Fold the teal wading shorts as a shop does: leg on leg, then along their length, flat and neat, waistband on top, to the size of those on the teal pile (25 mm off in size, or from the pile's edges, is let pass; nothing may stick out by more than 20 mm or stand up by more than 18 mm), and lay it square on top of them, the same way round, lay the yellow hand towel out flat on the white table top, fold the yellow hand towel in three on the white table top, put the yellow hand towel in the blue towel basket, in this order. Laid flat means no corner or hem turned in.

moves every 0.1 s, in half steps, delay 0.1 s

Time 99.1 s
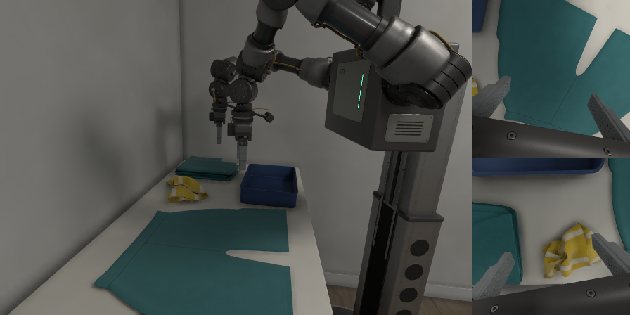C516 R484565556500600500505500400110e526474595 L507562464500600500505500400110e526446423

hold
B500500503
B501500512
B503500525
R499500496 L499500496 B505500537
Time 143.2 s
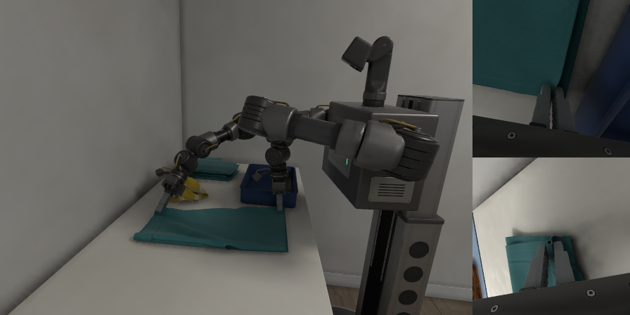C516 R434617487463570439499565576017e512547559 L547619503510599499513500599012e518524453

hold
R500498500
hold
hold
R506486511 L500484500
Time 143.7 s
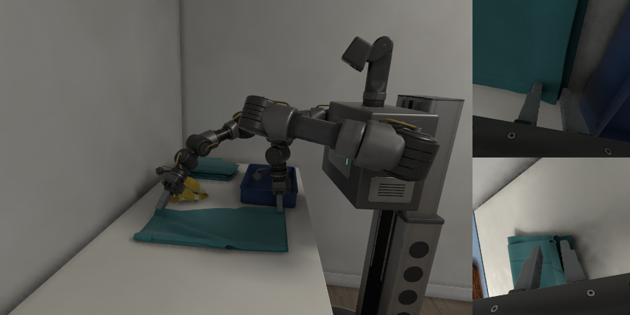C516 R434616487463570439499566576026e512546560 L547619503510599499513500599026e518523453

R512470521 L500468500
R515460531 L501456502
R518464528 L503460501
R510476518 L500474500
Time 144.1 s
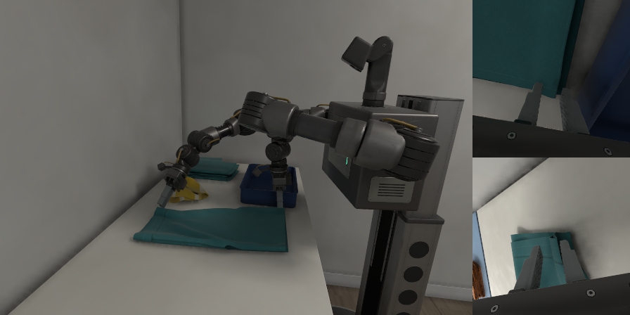C516 R435612490463570439499566576026e513543565 L547615503510599499513500599026e518520452

hold
hold
hold
hold
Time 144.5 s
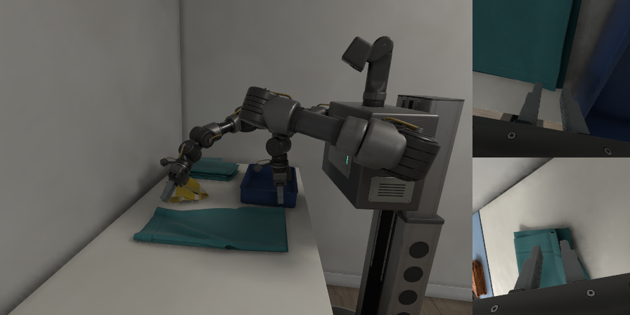C516 R437609493463570439499566576026e514541568 L547611503510599499513500599026e518518452

R508492504501504496530 L498492494500504500530e501486496
R513486508501506491500 L492484488501506502500
R522474514504510486500 L486474477501510502500
R530470519506514481500 L481466471503514501500
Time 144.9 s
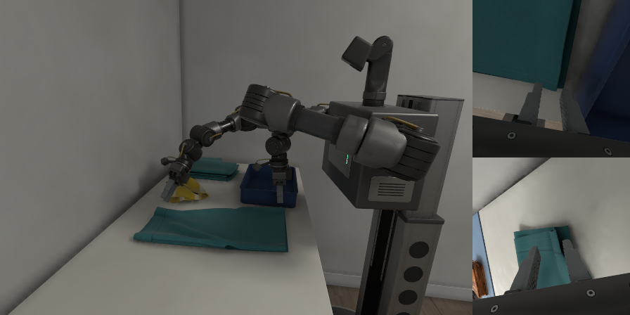C516 R438607494464571440502565576040e514539569 L546609502510600498515500599027e518515451

R536462523506518475500 L474456463503518503500
R540460524507520472500 L472452457503522503500
R542460523506522470500 L469454456501524504500
R546464522507522472500 L468460456501524504500
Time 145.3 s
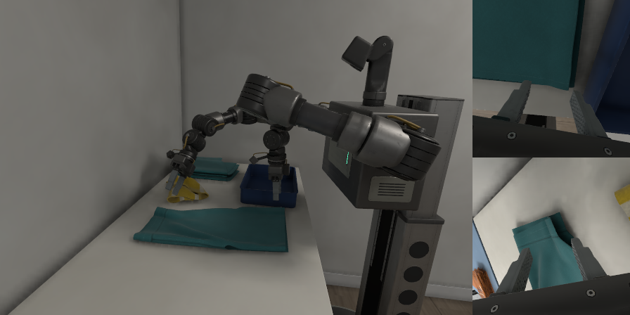C516 R445601498469578446520561577056e515532572 L542602495508600499526498596056e517508442

R545472520506524475500 L468470456501524502500
R544480516507524476500 L465478455501526502500
R543490513507524476500 L465488455501526502500
R544496510507524478500 L463496456501526502500
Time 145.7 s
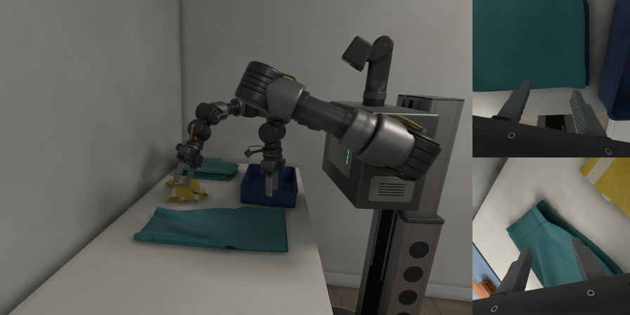C516 R453595502475585454543552574056e517525575 L535595487506600499543498590056e516502432

R543500508505526479500e503484501 L462500454501528502500
R543500508506526481500e503486501 L463500456501528502500
R545500507506526481500e503486501 L461500456501528504500
R545500507506526481500 L461500456503530501500
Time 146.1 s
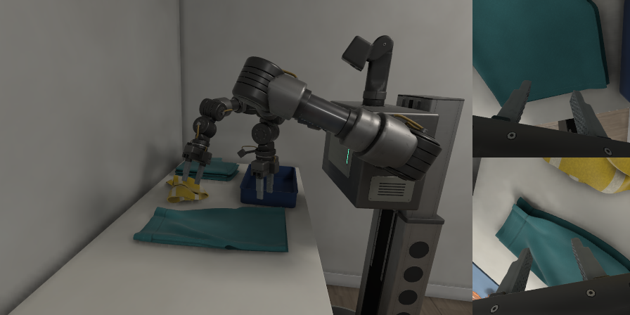C516 R462594504480590462562542566056e517522575 L528594478504600499559498581056e515501423

R544500506504526482500 L461500455503530501500
R544502506504528482500 L459502455501532502500
R544502506505528483500 L457502456501532502500
R544502506505530483500 L457502456501534502500e504492458
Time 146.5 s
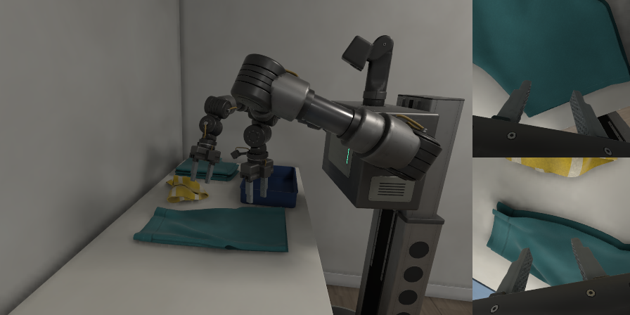C516 R469594505484593467576533556056e518521576 L521595470503600500572498569056e514500413

R546502503505530483500 L456502454501536502500
R546504503505530483500 L456502454501536502500
R545504501503532484500 L454502455501538502500
R545506501503532484500 L454504455501538502500
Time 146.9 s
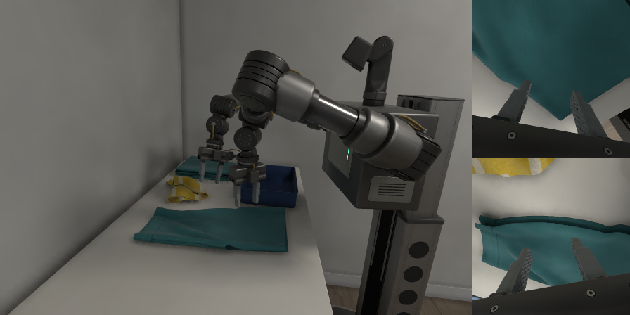C516 R478595506488595473589522540056e518521576 L513595461502600500587498550056e515499405

R545506501503534484500e501486497 L452506455501540502500
R545506501505534483500e502476493 L452506455501540502500
R544506499505534485500e501478491 L452506455501542502500
R545506497504534488500 L452506455501542502500
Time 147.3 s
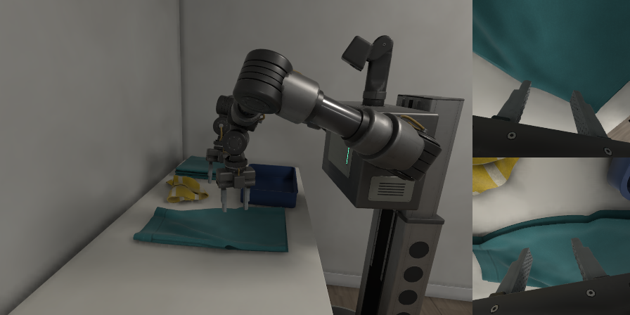C516 R488596506493597478598511516056e518519576 L502596451501600500598499522056e515500397

R541506496504532488500e499488492 L454506461501540502500
R537508497502530489500e500486494 L460508465501534502500
R527506499504522492500e499486492 L469506473498526501500
R521504499502516495500e500492494 L478504480498518501500
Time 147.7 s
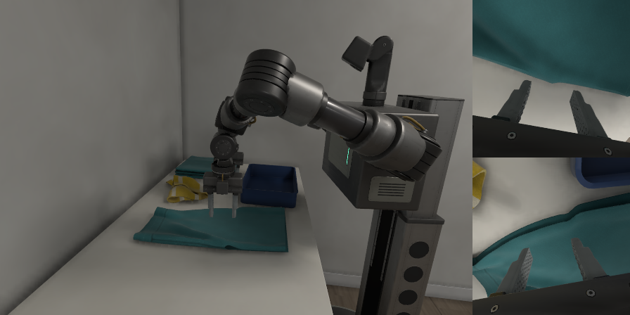C516 R496598506497598481600502494056e518516575 L493598443500600501600500496056e516500392

R510502499501508497500e499500498 L488502489500510500500
Re500502500
R500500500 L500500500
hold
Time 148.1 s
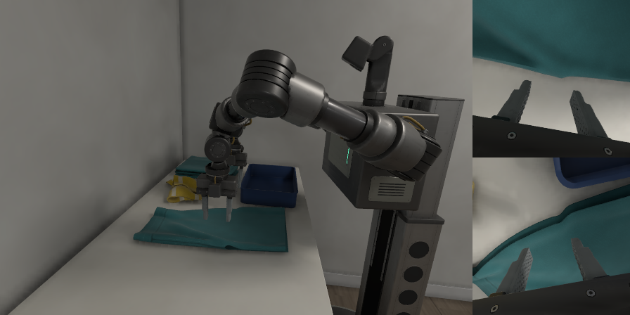C516 R499598506497598483599500487056e518516574 L490598441500600500599500487056e516500391

hold
hold
R500508500497496499497 L500506500500500500497
R497518499494490500500 L498516501
R497530499489484500500 L496530499
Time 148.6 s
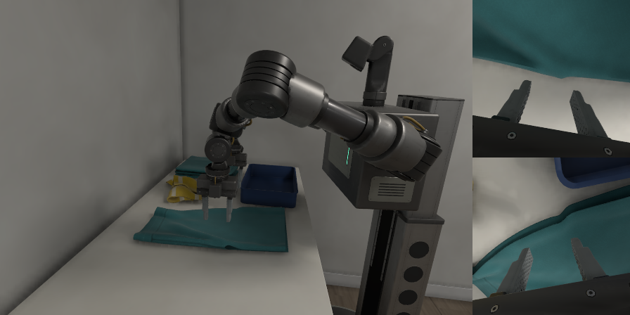C516 R499599505498598482599500488056e518516574 L490598441500600500599500487056e516501391

R496538499485482501500 L494538500
R497544499485482501500 L496542499
R497546499490484501500 L497544499
R499544496494490500500 L498544501
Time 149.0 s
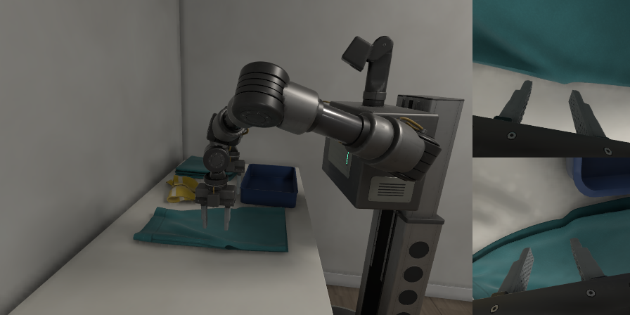C516 R498607505500596473600500501053e519523579 L489606441501600500599499487053e514506392

R499544496496496499500 L498544501
R499544496498498501500 L500544500
R499544498 L500544500
R501534497 L502536499
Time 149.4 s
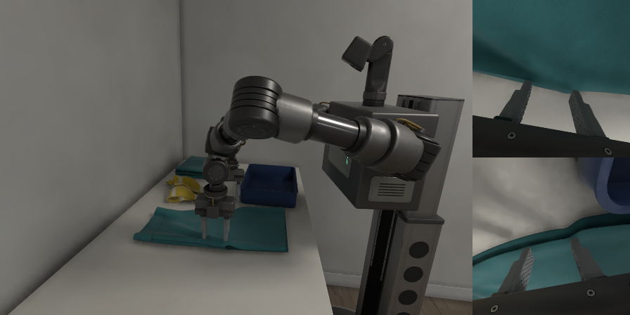C516 R498616505501596471600500504053e518531579 L489615441501600500599500487053e512512393

R502524499 L499524498
R502514499 L500512500
Re499498498 L500504500
hold
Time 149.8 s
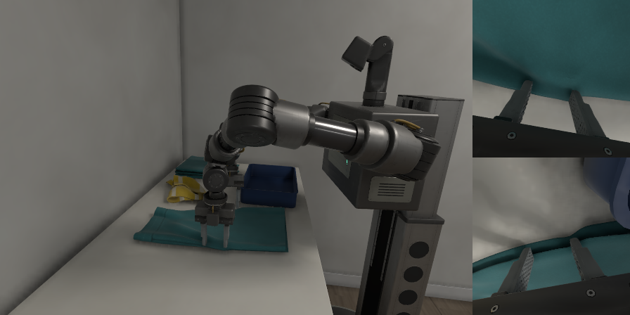C516 R498620504501596471600500504053e518535579 L489620441500600500599500487053e510516394

hold
hold
R500504500 L500504500
R500508500 L500510500
R500508500
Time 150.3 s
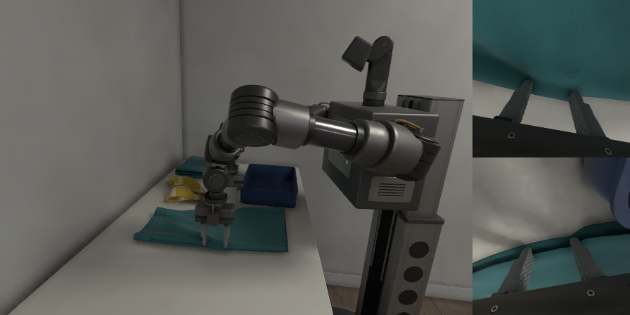C516 R498620504501596471600500504053e518534579 L489620441500600500599500487053e510516393

hold
hold
hold
R500502500 L500504500
R500504500 L500506500e499496504
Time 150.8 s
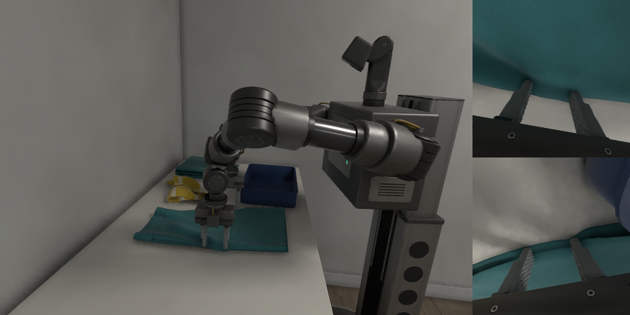C516 R498621504501596471600500504053e518535578 L489621441500600500599500487053e510517394

R500504500
R500502500
hold
hold
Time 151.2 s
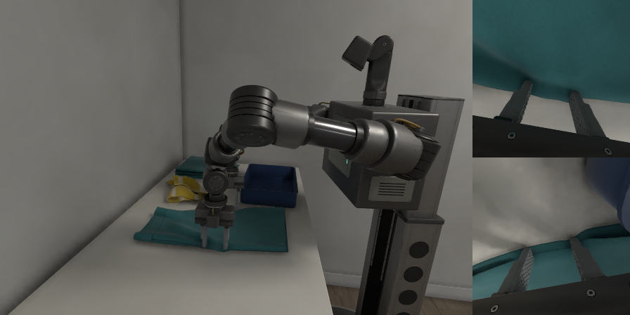C516 R498622504501596471600500504053e518535578 L489621441500600500599500487053e510516394

R500498500
R500496500
R501494497
R500496494
R500500494 L502504499
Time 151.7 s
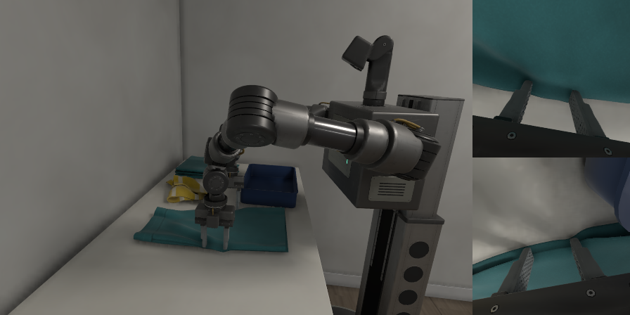C516 R498621504501596471600500504053e518535578 L489621441500600500599500487053e510516394

R499504496
R500508500
R500508500 L501504502
hold
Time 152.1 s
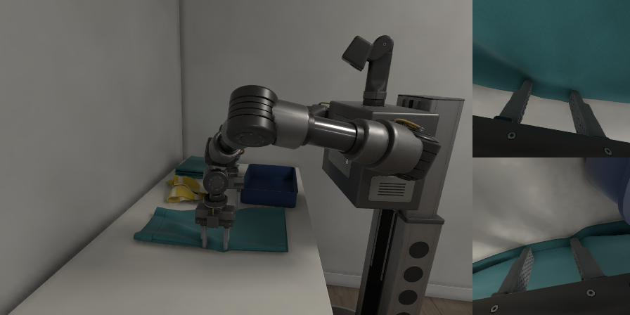C516 R498622503501596471600500504053e517535578 L489621441500600500599500487053e510516394

hold
hold
R500504500500500500490 L500504500500500500490
hold
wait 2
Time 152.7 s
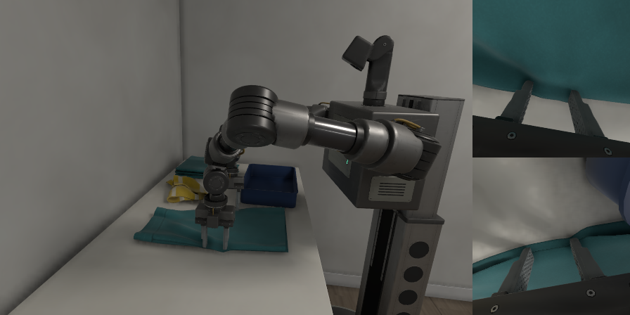C516 R498622503501596471600500504053e517535578 L489621441500600500599500487051e510516394

hold
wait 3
R498506501500500500490 L500504500500500500490
hold
R501504502
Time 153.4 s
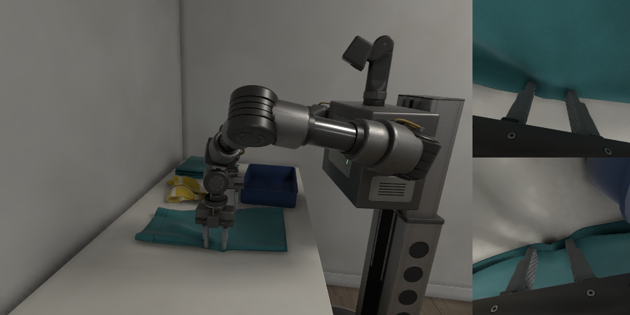C516 R498622503501596471600500504034e517535578 L489621441500600500599500487037e510516394

hold
hold
hold
R501506502500500500490 L500502500500500500490
R501506502500500500490 L500504500500500500490
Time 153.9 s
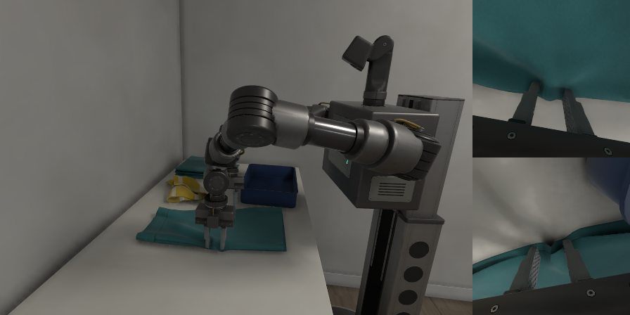C516 R498622503501596471600500504034e517535578 L489622441500600500599500487034e510516394

R501504502500500500490
hold
R500506500502500499503 L500502500
hold
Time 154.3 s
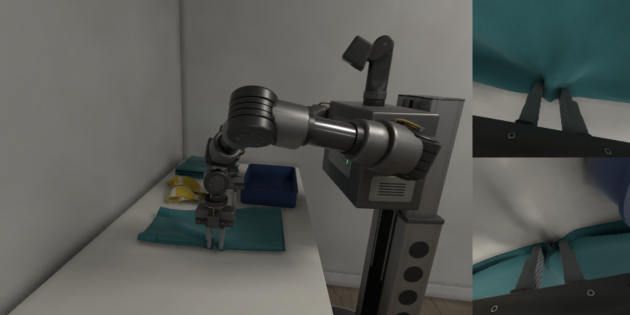C516 R498622503501596471600500504024e517535578 L489622441500600500599500487025e510517394

L500502500500500500503
hold
hold
hold
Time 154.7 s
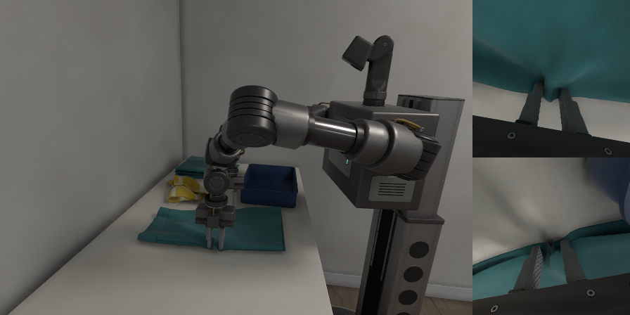C516 R498622503501596471600500504027e517535578 L489622441500600500599500487025e510516394

L500502500499500498497
hold
hold
R500504500500500500490 L500504500500500500492
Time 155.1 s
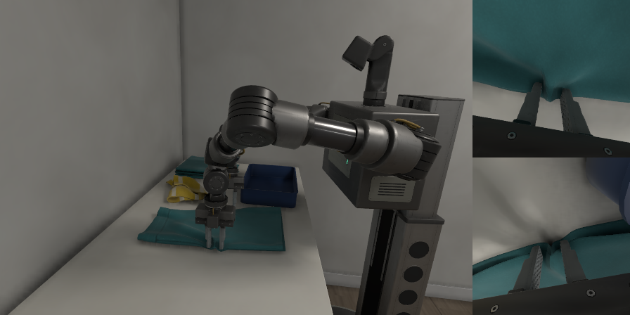C516 R498622503501596471600500504027e517535578 L489622441500600500599500487028e510516395

R500504500500500500490
R500504500500500500490
hold
hold
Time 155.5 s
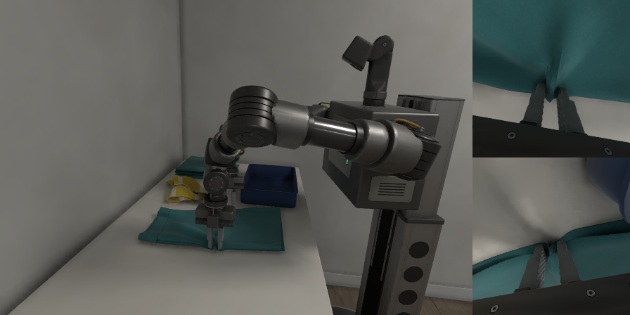C516 R498622503501596471600500504018e517535578 L489622441500600500599500487018e510517394

hold
R501504502504500501500
R501504502511500500500
R500504500519500500500
R499502498528500501500
R500502500530500502500
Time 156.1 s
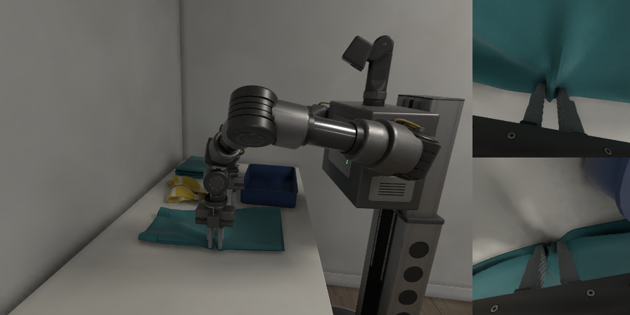C516 R498622503501597475600500504018e516534574 L489622441500600500599500487018e510517394

R499502498530500502500
R498500501525500500500 L500502500
R500502500519500500500
R500502500
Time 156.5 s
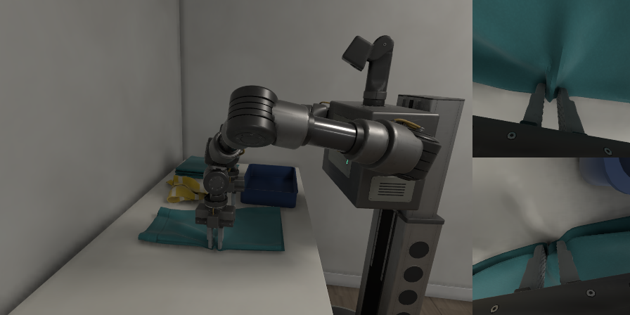C516 R498622503500600496600500504018e512530560 L489622441500600500599500487018e510517394

hold
hold
R500502500500500500491 L500502500500500500491
R500502500500500500491 L500502500500500500491
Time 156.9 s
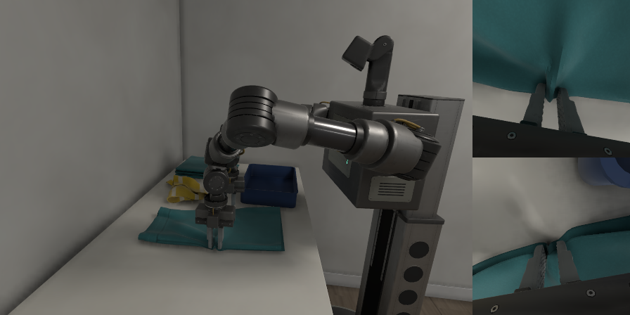C516 R498622503500600500600500504018e511529557 L489622441500600500599500487018e510516395

R500502500500500500491 L500502500500500500493
R500504500500500500494 L499504498500500500495
R500504500502500499494 L499504498500500500495
R500504500502500499494
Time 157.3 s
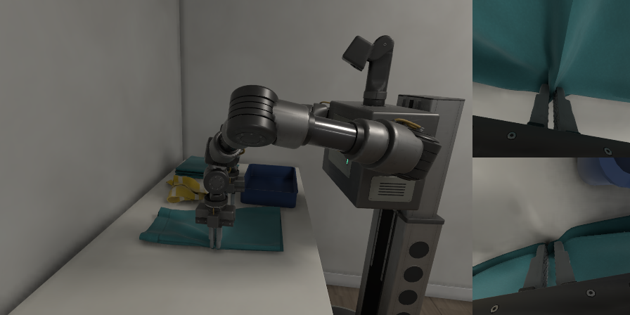C516 R498622503500600500600500504011e511529557 L489621441500600500599500487008e510516394

R498504501500500500495
R498504501500500500495
R500504500500500500495
R500504500
